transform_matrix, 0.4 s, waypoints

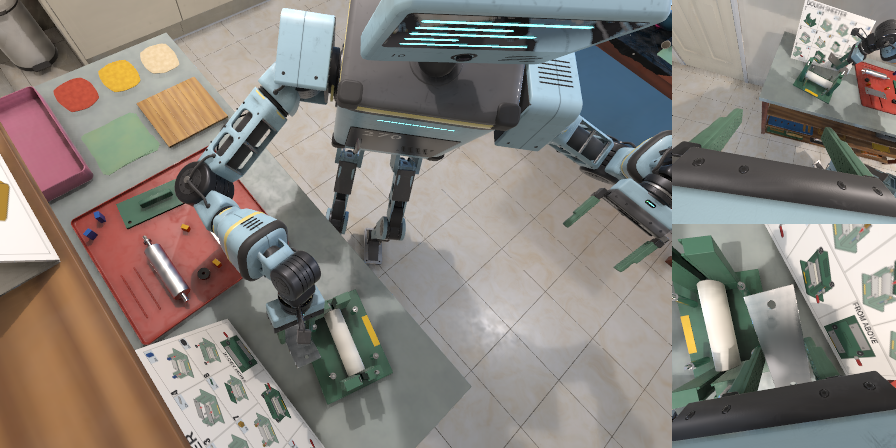R 571 -197 125, 37 4 -93, 50 -85 17, 55. L 367 368 352, 58 -52 -62, -66 -75 1, 110. Base. Camera 664 -170 947, -41 4 -91, -10 99 9
right matrix: 0.784 0.498 0.372 0.571 0.523 -0.851 0.037 -0.197 0.335 0.165 -0.928 0.125; gripper: 0.055
left matrix: 0.471 -0.665 0.580 0.367 -0.410 -0.747 -0.524 0.368 0.781 0.009 -0.624 0.352; gripper: 0.110
base: 0.000 0.000 0.000

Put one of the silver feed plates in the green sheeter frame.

right matrix: 0.874 0.485 0.033 0.626 0.485 -0.874 0.003 -0.162 0.030 0.013 -0.999 0.102; gripper: 0.045
left matrix: 0.470 -0.665 0.580 0.367 -0.409 -0.746 -0.525 0.368 0.782 0.010 -0.623 0.352
